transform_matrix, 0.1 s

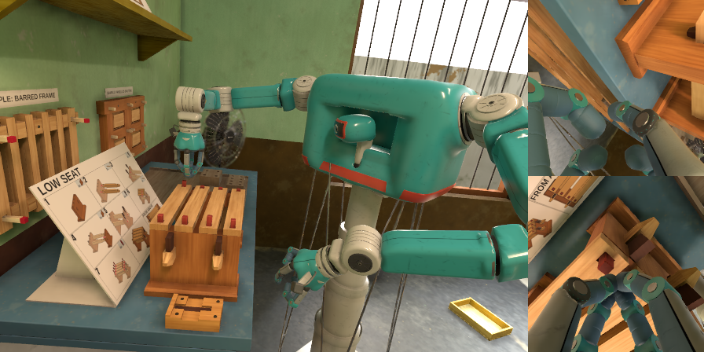R 453 -327 213, 0 0 -100, -78 62 0, 0, tips 0 -5 123, 7 0 124, 0 5 124, -7 0 125. L 432 70 80, 20 -71 -68, 81 -27 52, 6, tips 0 0 123, 19 0 91, 0 -19 91, -19 0 91. Base. Camera 866 456 505, -64 -70 -31, -76 65 10
right matrix: -0.624 -0.782 -0.003 0.453 -0.782 0.624 -0.002 -0.327 0.003 0.001 -1.000 0.213; gripper: 0.000; thumb: 0.000 -0.005 0.123; index: 0.007 0.000 0.124; middle: 0.000 0.005 0.124; ring: -0.007 0.000 0.125
left matrix: 0.549 0.811 0.203 0.432 0.656 -0.268 -0.705 0.070 -0.518 0.520 -0.679 0.080; gripper: 0.006; thumb: 0.000 0.000 0.123; index: 0.019 0.000 0.091; middle: 0.000 -0.019 0.091; ring: -0.019 0.000 0.091
base: 0.000 0.000 0.000

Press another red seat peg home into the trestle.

right matrix: -0.623 -0.782 0.000 0.458 -0.782 0.623 -0.003 -0.330 0.002 -0.002 -1.000 0.212; thumb: 0.000 0.007 0.116; index: -0.012 0.000 0.112; middle: 0.000 -0.014 0.112; ring: 0.015 0.000 0.111
left matrix: 0.548 0.811 0.203 0.432 0.657 -0.268 -0.705 0.069 -0.518 0.520 -0.680 0.079; index: 0.019 0.000 0.092; middle: 0.000 -0.020 0.091; ring: -0.019 0.000 0.092
